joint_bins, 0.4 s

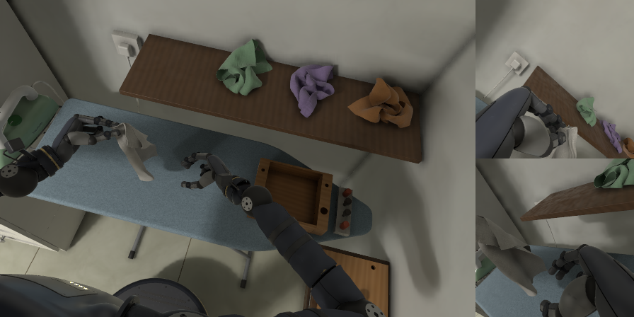R joints 32 60 -61 113 93 -18 30, 452 -92 1061, -18 83 -53, 98 21 0, 40, tips 15 19 124, 24 74 126, 6 74 125, -10 40 66, -22 39 59. L joints 35 60 -71 135 -31 -45 172, 472 83 1181, 43 -89 -15, -90 -44 1, 0, tips 15 -34 125, 23 -48 125, 7 -47 125, -10 -43 56, -22 -42 51. Torso joints 868. Base. Camera 120 -253 1833, 47 5 -88, 22 -97 7

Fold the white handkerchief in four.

128 128 128 128 128 128 128 106 128 128 128 128 128 128 128 128 128 128 128 128 128 128 128 97 121 157 123 114 143 129 0 128 128 128 128 128 128 128 128 128 128 128 128 128 128 128 128 128 128 128
